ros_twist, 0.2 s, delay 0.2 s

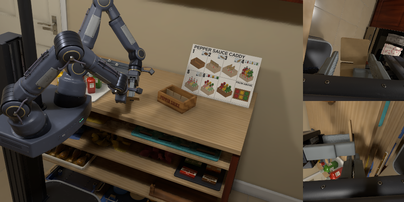R 321 227 159, -20 67 -72, 23 -68 -70, 2. L 349 252 154, 22 -67 -71, 21 -68 70, 63. Base. Camera 939 -1032 962, -30 81 -50, 92 39 7

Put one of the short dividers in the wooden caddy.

right_twist: {linear: {x: 0.000, y: 0.000, z: 0.000}, angular: {x: 0.00, y: 0.00, z: 0.00}}
right_gripper: {position: 0.000}
left_twist: {linear: {x: -0.004, y: 0.025, z: 0.029}, angular: {x: 0.00, y: 0.00, z: 0.00}}
left_gripper: {position: 0.066}
cmd_vel: {linear: {x: 0.000, y: 0.000}, angular: {z: 0.00}}
